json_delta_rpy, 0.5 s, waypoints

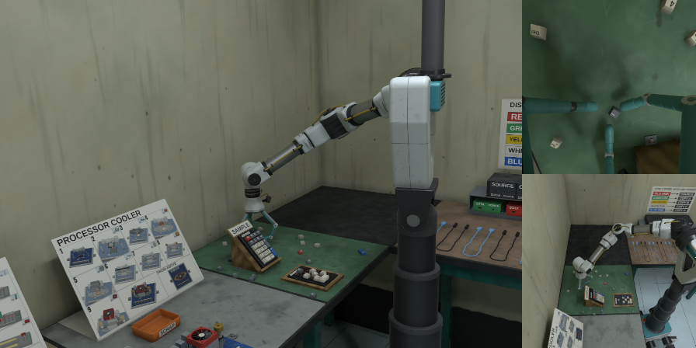R 640 -318 -3, -1 1 -100, -64 77 1, 40, tips 0 -27 168, 23 13 168, -23 13 168. Base. Camera -156 1266 724, 42 -88 -24, -91 -42 -6

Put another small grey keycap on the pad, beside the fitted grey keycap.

{"arm": {"position": {"x": -0.4, "y": 0.0, "z": -5.6}, "rotation": {"roll": -0.2, "pitch": -0.5, "yaw": -0.7}, "grip": 0.22, "thumb": {"thumb_x": 0.0, "thumb_y": 2.4, "thumb_z": 0.0}, "index": {"index_x": -1.9, "index_y": -1.5, "index_z": 0.0}, "middle": {"middle_x": 2.4, "middle_y": -1.5, "middle_z": 0.0}}}
